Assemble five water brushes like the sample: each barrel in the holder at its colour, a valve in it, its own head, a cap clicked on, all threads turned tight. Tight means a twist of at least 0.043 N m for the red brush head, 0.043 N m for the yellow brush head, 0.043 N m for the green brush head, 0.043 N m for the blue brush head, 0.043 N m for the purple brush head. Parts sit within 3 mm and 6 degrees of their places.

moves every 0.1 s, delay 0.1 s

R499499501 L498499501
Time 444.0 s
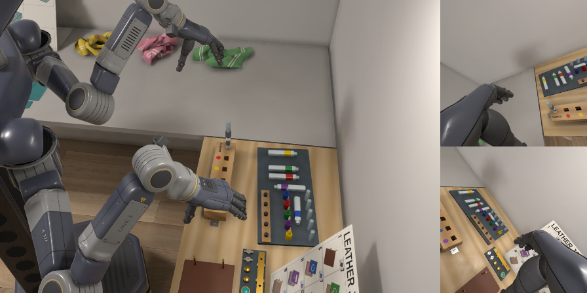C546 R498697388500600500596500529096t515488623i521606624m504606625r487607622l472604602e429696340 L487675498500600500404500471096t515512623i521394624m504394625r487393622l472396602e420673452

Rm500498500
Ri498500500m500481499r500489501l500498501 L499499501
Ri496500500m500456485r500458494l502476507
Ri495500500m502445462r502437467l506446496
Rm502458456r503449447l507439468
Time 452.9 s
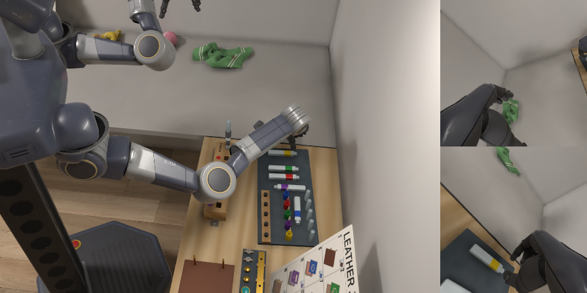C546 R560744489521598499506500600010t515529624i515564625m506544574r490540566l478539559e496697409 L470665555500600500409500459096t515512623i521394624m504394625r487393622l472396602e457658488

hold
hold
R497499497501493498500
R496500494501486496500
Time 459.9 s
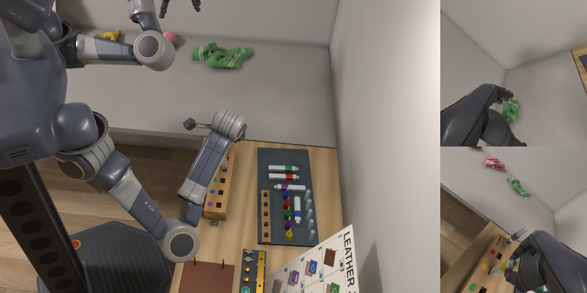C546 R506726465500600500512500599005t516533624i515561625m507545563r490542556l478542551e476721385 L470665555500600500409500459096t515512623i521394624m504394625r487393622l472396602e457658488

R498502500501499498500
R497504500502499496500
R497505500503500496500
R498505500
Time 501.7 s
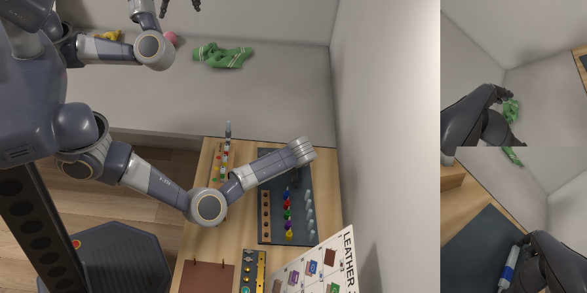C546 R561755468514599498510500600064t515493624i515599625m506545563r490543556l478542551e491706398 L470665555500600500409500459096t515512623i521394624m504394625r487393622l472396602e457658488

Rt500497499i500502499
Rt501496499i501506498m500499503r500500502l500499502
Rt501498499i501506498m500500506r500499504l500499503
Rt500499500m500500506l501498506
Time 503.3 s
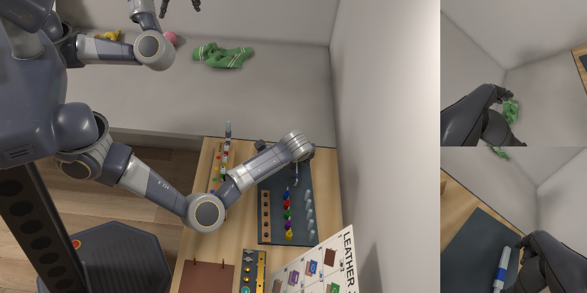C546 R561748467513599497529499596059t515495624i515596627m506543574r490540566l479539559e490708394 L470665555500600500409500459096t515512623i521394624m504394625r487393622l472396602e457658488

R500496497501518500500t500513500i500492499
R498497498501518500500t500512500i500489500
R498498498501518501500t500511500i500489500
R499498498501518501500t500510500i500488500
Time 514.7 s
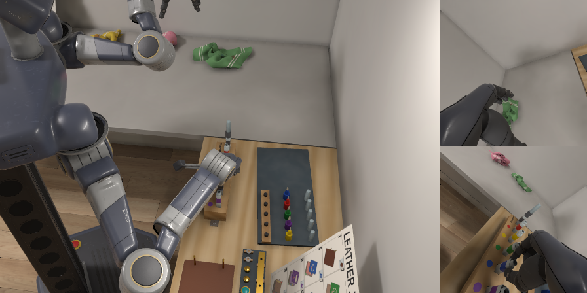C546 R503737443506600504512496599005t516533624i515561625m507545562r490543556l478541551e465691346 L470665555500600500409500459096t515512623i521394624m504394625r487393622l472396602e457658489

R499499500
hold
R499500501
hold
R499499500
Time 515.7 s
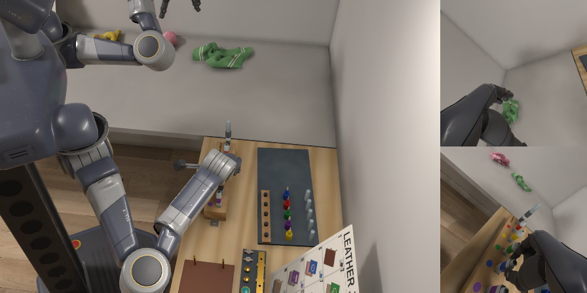C546 R503737443506600503512496599006t516533624i515562625m507545562r490543556l478541551e465691346 L470665555500600500409500459096t515512623i521394624m504394625r487393622l472396602e457658489

Rt500499500i500501500
Rt500498500i500502500
Rt500497500i500503500
Rt500496500i500503500
Rm500500501
Rt500497500i500502500m500499505r500500503l501498503
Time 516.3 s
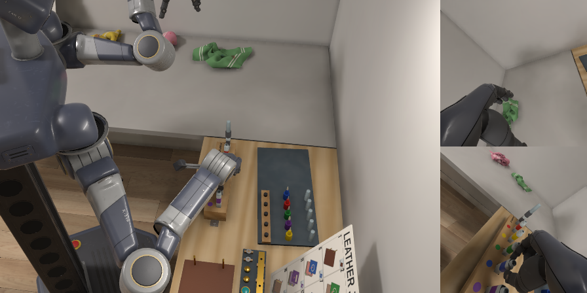C546 R503737443506600503512496599011t516529624i515565625m507545562r490543556l478541551e465691346 L470665555500600500409500459096t515512623i521394624m504394625r487393622l472396602e457658489

Rm500499506r500498506l500498505
R500495501r500499504l500499504
R503489501500501500500r500498505l500500502
R507489501500506500500m500500502r500498504l500500502
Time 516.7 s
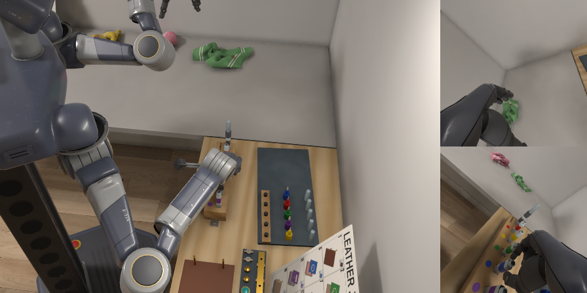C546 R504736443506600503513496599013t515527624i515567625m507544568r490542561l478540555e465691346 L470665555500600500409500459096t515512623i521394624m504394625r487393622l472396602e457658489

R510495501500513500500m500500506r500499504l501499504
R512500502500517500500t500501500i500499500
R513502502500519501500t500506499i500494499m500500503r500501500l501500501
R513502501500519501500t500503500i500496500m500500502r500500501l500500501e505500503
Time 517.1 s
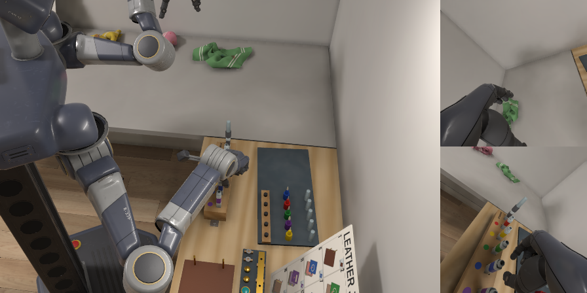C546 R509734443506600502532496595013t515527624i516566625m507544573r490540566l479539559e467689346 L470665555500600500409500459096t515512623i521394624m504394625r487393622l472396602e458658489

R512502501500519501500t500502500m500500501e506500504
R512503502500519500500t500505499i501495499m500500498r500500499l500500499e507503506
R512503502500519500500t499500500i500499500m499500500r499500500l500501500
R512503501500519501500t500504499i500495499m500500499r500500499l500500499
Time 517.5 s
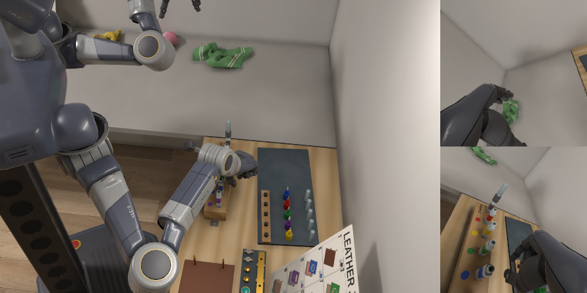C546 R514735443505600501555496584007t516531624i516562625m507544574r490540566l479539559e469690348 L470665555500600500409500459096t515512623i521394624m504394625r487393622l472396602e457658489

R512504501500519501500t500499500i499500500m500500501r500500501l500500501
R512504501500519500500t500498501i499502501m500500501
R512503502500519500500
R512503501500519501500
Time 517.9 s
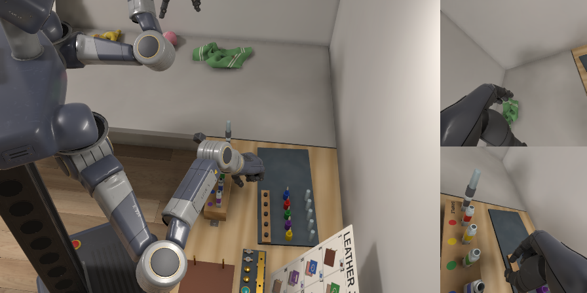C546 R521738444504600500579497562006t515532624i515561625m506544574r490540566l478539559e472694352 L470665555500600500409500459096t515512623i521394624m504394625r487393622l472396602e457658489

R512504501500519501500i500501500
R512504502500518500500e512506515
R512504502500518500500e512506516
R512504501500519501500e513505518
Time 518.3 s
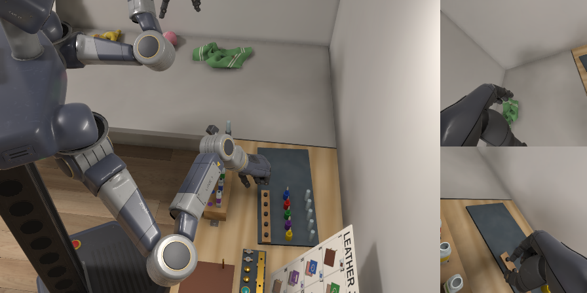C546 R526739444502600500593498538008t515530624i515562626m506544574r490540566l478539560e476698358 L470665555500600500409500459096t515512623i521394624m504394625r487393622l472396602e457658489

R512504501500519501500e512505518
R512504501500519501500e512505518
R512504501500519501500e512505519
R512504502500516500500e511503518
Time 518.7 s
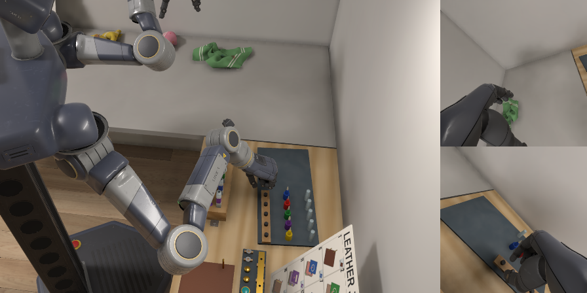C546 R532742444500600500600500509008t515530624i515562626m506544574r490540566l478539560e481701366 L470665555500600500409500459096t515512623i521394624m504394625r487393622l472396602e457658489

R512504502500512500500
R509503501500507500500
hold
hold
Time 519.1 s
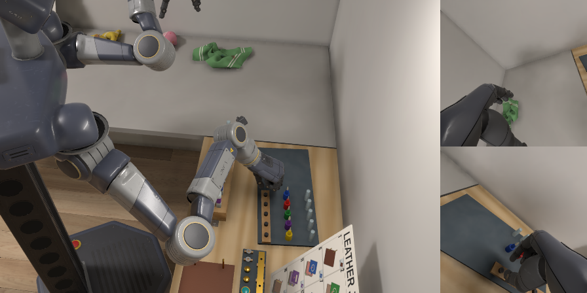C546 R537743445500600500600500494008t515530624i515562626m506544574r490540566l478539560e485702372 L470665555500600500409500459096t515512623i521394624m504394625r487393622l472396602e457658489

R498500500
R497507499
R496514499500499500500
R497518499
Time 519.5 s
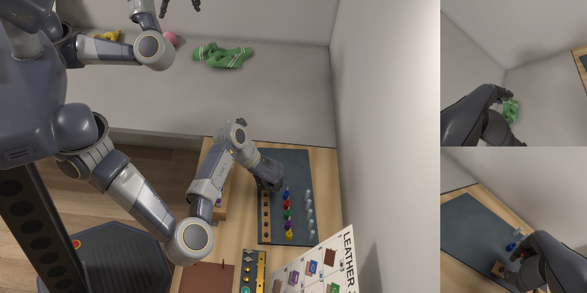C546 R536746445500600500600500494008t515530624i515562626m506544574r490540566l478539560e484702372 L470665555500600500409500459096t515512623i521394624m504394625r487393622l472396602e457658489

R499518500
R499514500
R499509500500500499500
hold
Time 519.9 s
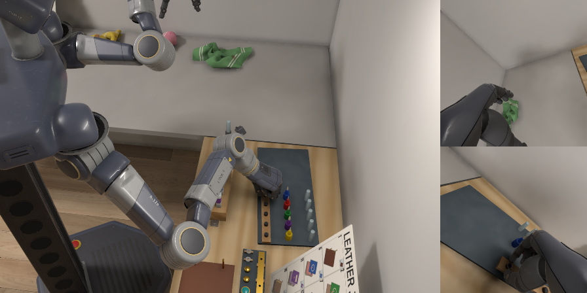C546 R536753444500600500600500495008t515530624i515562626m506544574r490540566l478539560e482706372 L470665555500600500409500459096t515512623i521394624m504394625r487393622l472396602e457658489

hold
hold
Rt500505499i500495499r500500499
Rt501508498i501492498m500500497r500500497l501500498
hold
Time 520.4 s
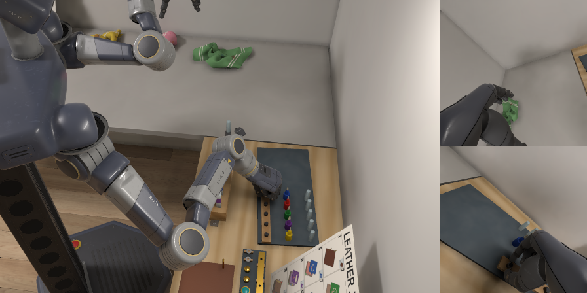C546 R536753444500600500600500495006t515531624i515562625m506544574r490540566l478539560e481707372 L470665555500600500409500459096t515512623i521394624m504394625r487393622l472396602e457658489

R499499500t501507498i501493498m500500497r500500497l501500497
R499499500t500506498i501494498m500500497r500500497e503496500
R499498500t500507498i501493497m500500497l500500498
Rt500508498i501492497m500500497r500500497l500500498
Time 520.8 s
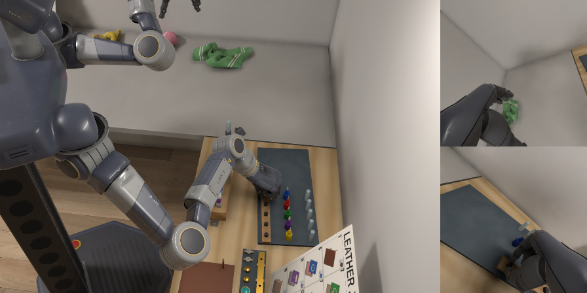C546 R536753444500600500600500495001t515535623i516558625m506544570r490540562l479539556e482706371 L470665555500600500409500459096t515512623i521394624m504394625r487393622l472396602e457658489

R499497500t501509498i502490497m500500497l500501498
R499496500t501509497m500500497r500500497l501501498
Rt501510497i502490497m500500497l501501498
Rm500500497r500501498l500501498
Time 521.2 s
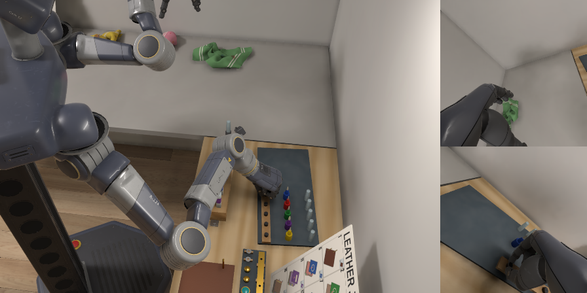C546 R536752444500600500600500495000t515536623i517557625m507544566r490540559l479540554e482705371 L470665555500600500409500459096t515512623i521394624m504394625r487393622l472396602e457658489

Ri501490496m500500497r500501498
hold
R498495502m500501499r500501499l500501499
R497488504
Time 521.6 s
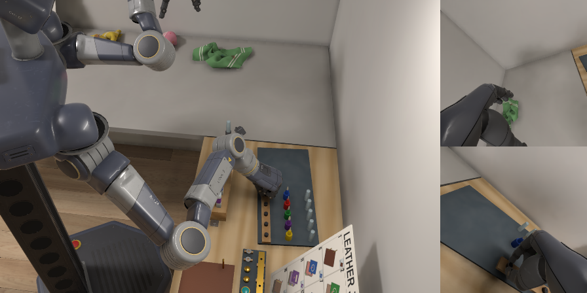C546 R536752444500600500600500495000t515536624i516557624m507544563r490541557l479541552e482705371 L470665555500600500409500459096t515512623i521394624m504394625r487393622l472396602e457658489

R492480511500496500500
R486472522500491500500r499501499
R480468531500488500500e516485514
R476469535500486500500e517484517
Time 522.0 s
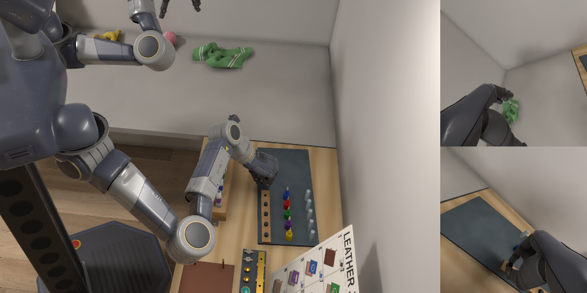C546 R532742451500600500600500503000t515536624i516557624m507545563r490542556l478542551e485703373 L470665555500600500409500459096t515512623i521394624m504394625r487393622l472396602e457658489

R473472535499485500500e516487519
R471474535500485500500e515488521
R468477534500486500500e513490522
R464481531500486500500e511492523
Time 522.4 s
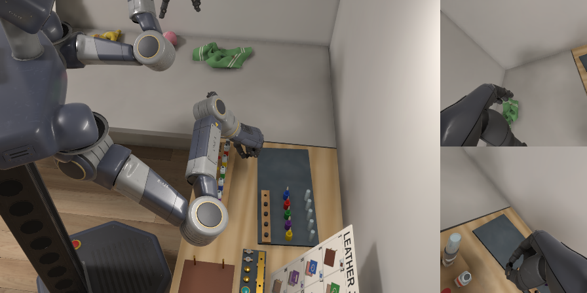C546 R522732465500600500597500523000t515536624i516557624m507545563r490542556l478542551e492697381 L470665555500600500409500459096t515512623i521394624m504394625r487393622l472396602e457658489

R465487525500488500500e508494520
R473492517500493500500
R482497509500497501500
R492499503
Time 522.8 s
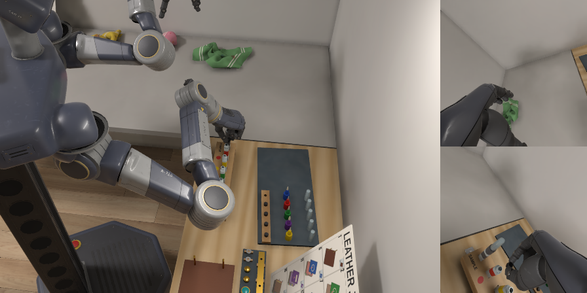C546 R508726476501600500592500539000t515536624i516557624m507545563r490542556l478542551e496694390 L470665555500600500409500459096t515512623i521394624m504394625r487393622l472396602e457658489

hold
hold
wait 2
R499500500
hold
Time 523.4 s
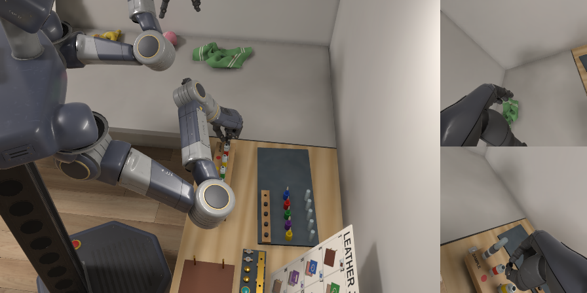C546 R507726477500600500592500539000t515536624i516557624m507545563r490542556l478542551e496694391 L470665555500600500409500459096t515512623i521394624m504394625r487393622l472396602e457658488

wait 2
R499501500
R500503500
R500505500
R499505500
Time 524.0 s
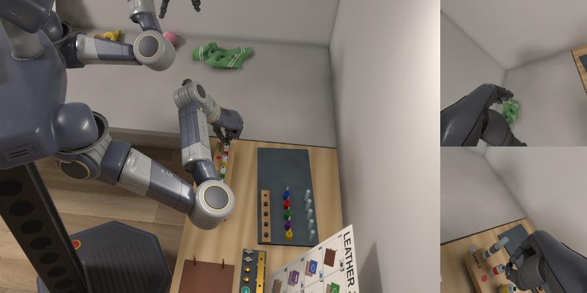C546 R507727477500600500592500539000t515536624i516557624m507545563r490542556l478542551e496695391 L470665555500600500409500459096t515512623i521394624m504394625r487393622l472396602e457658488

R499505500
R499505500
R499505500
R499504500
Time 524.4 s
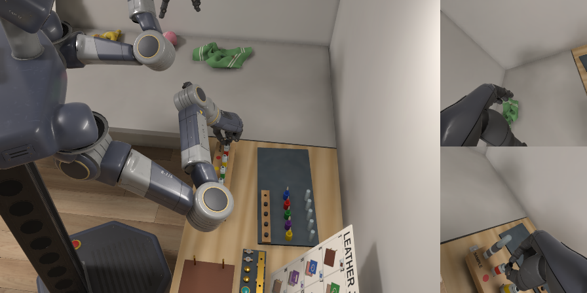C546 R507729477500600500592500539000t515536624i516557624m507545563r490542556l478542551e495696390 L470665555500600500409500459096t515512623i521394624m504394625r487393622l472396602e457658488

R499504500
R499504500
R499503500
hold
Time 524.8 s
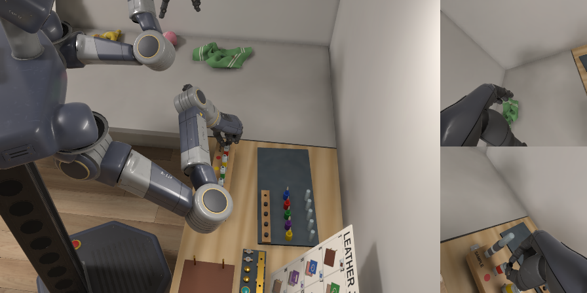C546 R507731477500600500592500539000t515536624i516557624m507545563r490542556l478542551e494697390 L470665555500600500409500459096t515512623i521394624m504394625r487393622l472396602e457658488

hold
Rt501508498i501493498
Rt500502499i500498499
Rt500499500i500501500
Rt500498500i500502500
Rt500497500i500503500
Rt500497500i500503500
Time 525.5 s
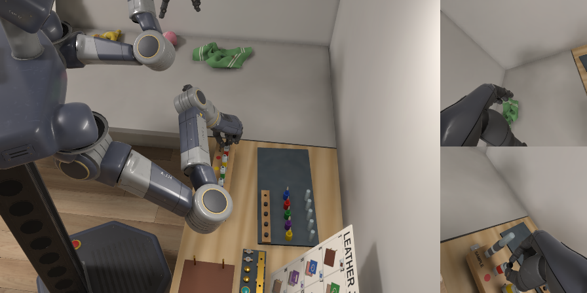C546 R507732477500600500592500539003t515534624i516559625m507545563r490542556l478542551e494697390 L470665555500600500409500459096t515512623i521394624m504394625r487393622l472396602e457658488

Rt500497500m500500501r500500501l500500501
Rt500497500i499503500m500498504r500500503l501498503
R500498499i499503501m500499503r500499503l500499503
R503493495t500498501m500499507r500498507l501498505
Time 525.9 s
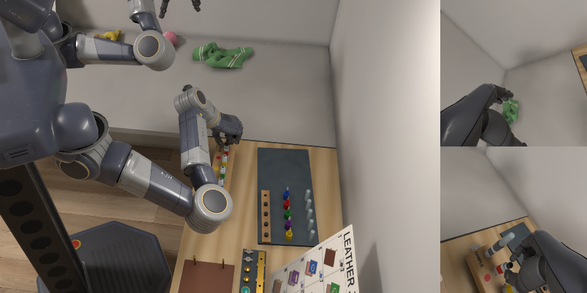C546 R507732477500600500592500539008t515530624i516563625m507544566r490542558l478541553e494697390 L470665555500600500409500459096t515512623i521394624m504394625r487393622l472396602e457658489

R507491489500502499500m500500505l500500503e500495490
R516498476500507499500r500500504l500500503e495498480
R524507465500511500500t500502500i500498500m499500504r500500503l500499503e489503471
R528512460501514500500t501507498i501494498m499500502r500500501l501499502e485507469
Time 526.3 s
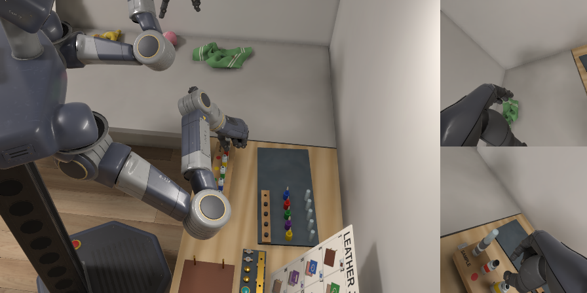C546 R513730469501600500595499533011t515528625i515565626m507543571r490541564l478540557e494696385 L470665555500600500409500459096t515512623i521394624m504394625r487393622l472396602e457658489

R528514460500515500500t500502500i500498500m500500503r500500502l501499502e484508472
R528515460500514500500r500500501e484507476
R528515461500514500500e484507478
R528516461500514500500e485507482
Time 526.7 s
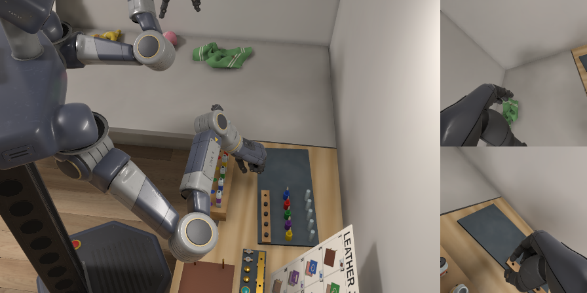C546 R525737451500600501599500512007t515531624i515563626m507543574r490540566l479539560e487699373 L470665555500600500409500459096t515512623i521394624m504394625r487393622l472396602e457658489

R526515464500513500500e487505486
R519512472500509499500e490504490
R512508481499505499500
R506504491
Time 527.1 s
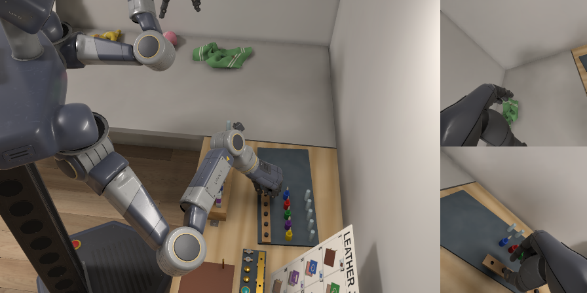C546 R536743438500600501600500496007t515531625i515563626m507543574r490540566l479539560e480702366 L470665555500600500409500459096t515512623i521394624m504394625r487393622l472396602e457658489

R501500498
R499499500500500500500
hold
R498500501
R496506501
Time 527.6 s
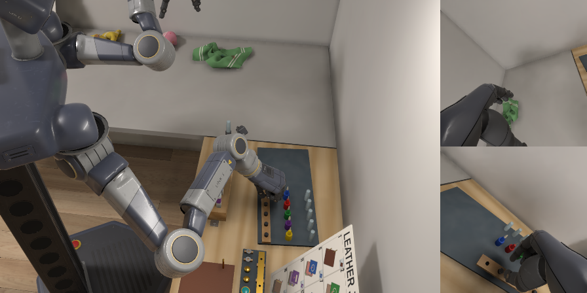C546 R537744436500600500600500495007t515531625i515563626m507543574r490540566l479539560e480702365 L470665555500600500409500459096t515512623i521394624m504394625r487393622l472396602e457658489

R495514500
R497518500
R498517500
R498514500
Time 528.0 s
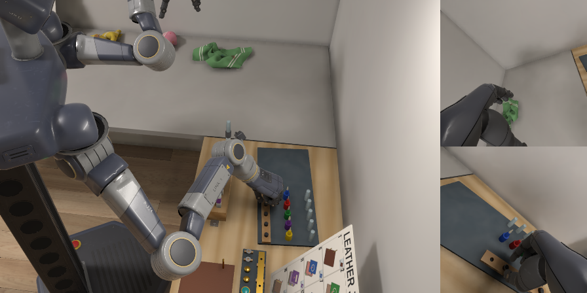C546 R536750436500600500600500495007t515531625i515563626m507543574r490540566l479539560e478705365 L470665555500600500409500459096t515512623i521394624m504394625r487393622l472396602e457658489

R499508500e500501501
R499503500
hold
hold
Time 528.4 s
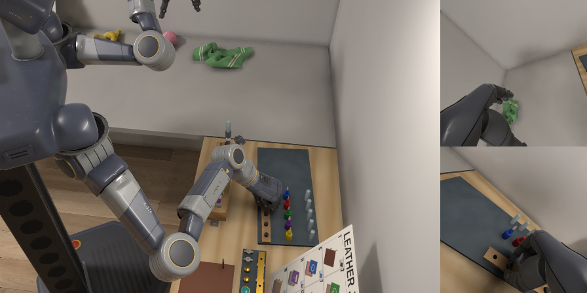C546 R536753436500600500600500495007t515531625i515563626m507543574r490540566l479539560e477706365 L470665555500600500409500459096t515512623i521394624m504394625r487393622l472396602e457658489

R499500501t500503499i500497499
Rt500508498i501492498m500500498r500500498l500500498
Rt501508498m500500497r500500497
R499499500t501507498m500500497l501500497
R499499500t501506498i501495498m500500497r500500497
R499498500t501507498i501493498m500500497r500500497l501501497
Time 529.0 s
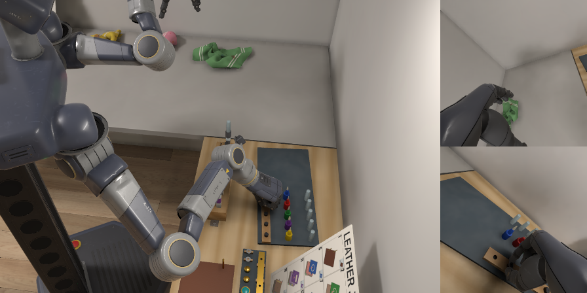C546 R536753436500600500600500495001t515535623i516559625m507543572r490540564l479539558e477706365 L470665555500600500409500459096t515512623i521394624m504394625r487393622l472396602e457658489

Ri501492497m500500497
R499497500t501509497i502491497m500500497r500500497l500500498
R499496500t501510497i502490497m500500497l500500498
Rm500500497r500501497l500500498
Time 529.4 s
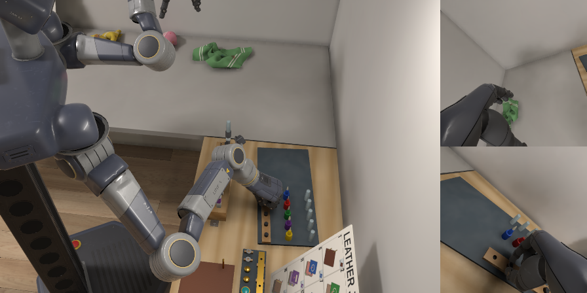C546 R536753436500600500600500495000t515536623i516558624m507543568r490540561l479540555e477706365 L470665555500600500409500459096t515512623i521394624m504394625r487393622l472396602e457658489

Rm500500497l500501498
Rt501510497m500500497r500501498
hold
R498497501i501490496m500501498r500501498l500501499
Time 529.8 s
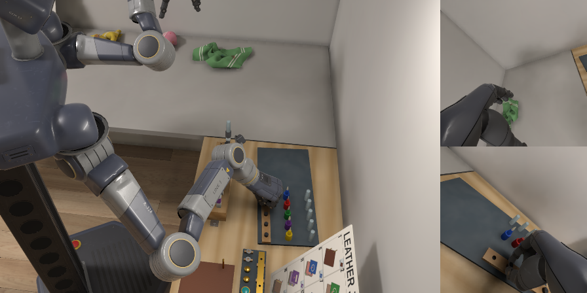C546 R536752436500600500600500495000t515536623i517558625m507544564r490541558l478540552e477706365 L470665555500600500409500459096t515512623i521394624m504394625r487393622l472396602e457658489

R497491503
R495483506500499500500
R489475516500494500500
R482469526500489500500e515485507
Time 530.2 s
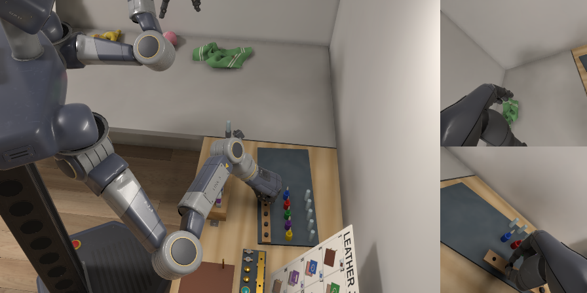C546 R534747438500600500600500496000t515536623i516557624m507545563r490542556l478541551e478705365 L470665555500600500409500459096t515512623i521394624m504394625r487393622l472396602e457658489

R476468531500486500500e517484510
R473470532500485500500e516487514
R471473533500485500500e516489516
R468476532500486500500e516489518
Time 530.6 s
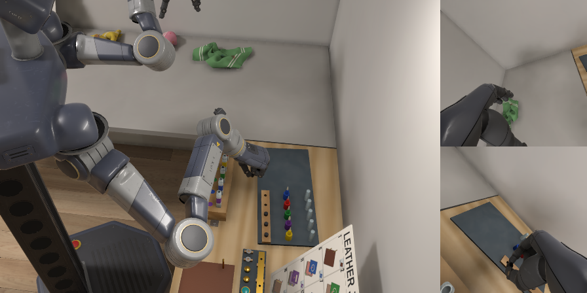C546 R524734451500600500598500517000t515536623i516557624m507545563r490542556l478541551e484699369 L470665555500600500409500459096t515512623i521394624m504394625r487393622l472396602e457658489

R465480530500486500500e514491518
R464483526500487500500
R469489519500491500500
R478495511500495500500
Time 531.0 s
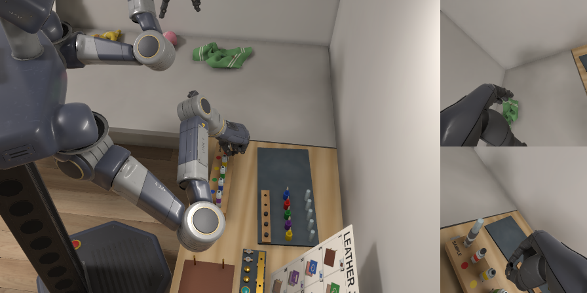C546 R510726464500600500593499536000t515536623i516557624m507545563r490542556l478541551e491695377 L470665555500600500409500459096t515512623i521394624m504394625r487393622l472396602e457658489

R489499504
R496500501
hold
hold
hold
